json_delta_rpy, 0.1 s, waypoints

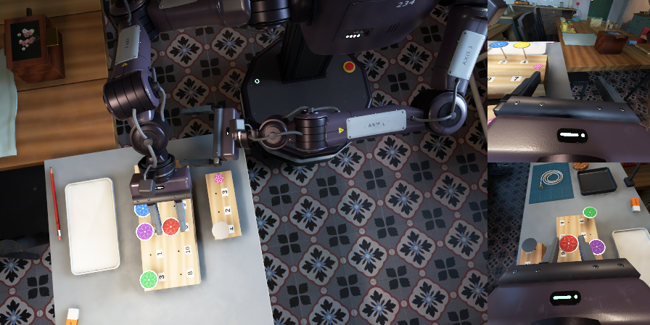R 474 -491 113, 78 -3 -62, -4 -100 0, 37. L 274 -439 52, -17 -95 -25, -98 18 -2, 110. Camera 531 -357 943, -19 4 -98, 17 99 1

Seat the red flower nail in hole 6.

{"right": {"position": {"x": -0.2, "y": -1.7, "z": -3.0}, "rotation": {"roll": -0.2, "pitch": -0.4, "yaw": 0.6}, "grip": 0.25}, "left": {"position": {"x": 0.4, "y": 1.2, "z": -5.8}, "rotation": {"roll": 1.0, "pitch": 0.8, "yaw": 0.0}}}
